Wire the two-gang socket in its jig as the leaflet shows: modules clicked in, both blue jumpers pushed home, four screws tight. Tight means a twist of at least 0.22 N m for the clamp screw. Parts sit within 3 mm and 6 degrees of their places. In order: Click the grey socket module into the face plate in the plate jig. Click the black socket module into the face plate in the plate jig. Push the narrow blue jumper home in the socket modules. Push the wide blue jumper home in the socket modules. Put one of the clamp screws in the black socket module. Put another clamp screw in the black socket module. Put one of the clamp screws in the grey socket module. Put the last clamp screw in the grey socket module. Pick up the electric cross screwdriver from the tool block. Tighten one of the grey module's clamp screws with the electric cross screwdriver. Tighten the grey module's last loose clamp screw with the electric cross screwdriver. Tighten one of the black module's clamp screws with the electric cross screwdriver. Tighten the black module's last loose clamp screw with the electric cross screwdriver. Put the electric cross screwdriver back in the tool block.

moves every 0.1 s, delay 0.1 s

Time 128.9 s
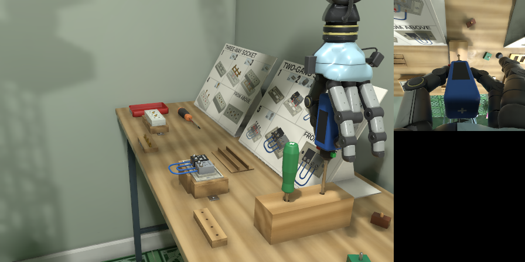C520 R563566418501600496529496404035t500471675i530594676m500529677r470595676e521388428

R500528500
R500526500
R499519500
R499512500
R500505500
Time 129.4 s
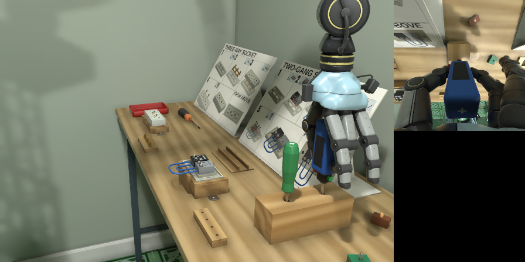C520 R563578418501600496529496404035t500471675i530594676m500529677r470595676e526399427

hold
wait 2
R500501500t500513496m500479494
R500501501t500501500m500499500
Rt500499500m500501500
hold
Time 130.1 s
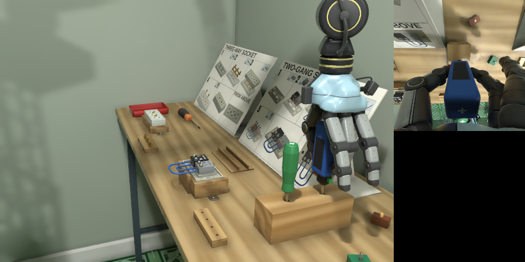C520 R564579418502600496529496404037t500470675i530594676m500530678r470595676e526400427

Rt500499500m500499500
R500500500t500498500i500502499m500499500r500502499
R500493500t500494500i500504498m500504500r500504498
R500485500t500489500i500516491m500509500r500515492
R500474500t500486500i500520489m500512500r500520488
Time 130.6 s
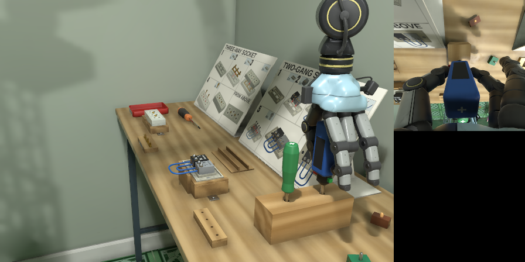C520 R564578418502600496529496404042t500467675i530596675m500532678r470596675e526399427

R500465500t500487500i500517490m500512500r500519488
R500457500t500488500i500515490m500511500r500516489
R499453500t500491500i500510492m500508500r500509493
R496453499i500507494r500506495
R492456498
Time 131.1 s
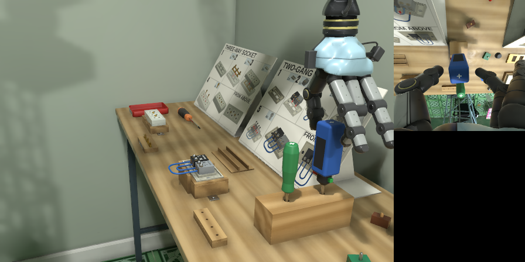C520 R564557418502600496529496404077t500449675i530622659m500549678r470622660e517379428

R487466495i500505496r500503498
R485476494i500505496
R489488496
R496496499i500503497
hold
